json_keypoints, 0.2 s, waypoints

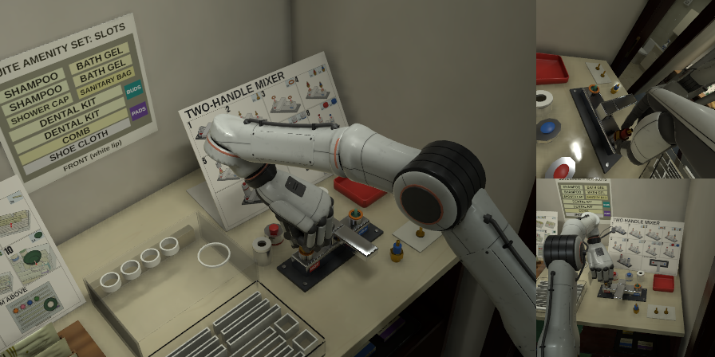R 614 26 84, -1 0 -100, -84 -54 1, 9, tips 22 44 176, 22 87 178, 9 62 103, -14 58 92, -30 56 83. Base. Camera -11 595 964, 61 -47 -64, -64 -76 -6
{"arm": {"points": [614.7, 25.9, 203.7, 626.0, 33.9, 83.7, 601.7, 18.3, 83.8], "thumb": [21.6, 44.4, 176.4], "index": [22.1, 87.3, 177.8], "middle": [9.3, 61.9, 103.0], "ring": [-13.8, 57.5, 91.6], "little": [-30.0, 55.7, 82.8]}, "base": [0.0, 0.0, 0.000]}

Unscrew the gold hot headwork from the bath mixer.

{"arm": {"points": [613.7, 24.8, 203.8, 619.3, 32.1, 83.8, 606.1, 17.0, 83.9], "thumb": [23.5, 62.1, 170.6], "index": [25.1, 69.8, 171.9], "middle": [9.3, 61.9, 98.0], "ring": [-13.8, 57.5, 87.6], "little": [-29.0, 56.7, 78.8]}}
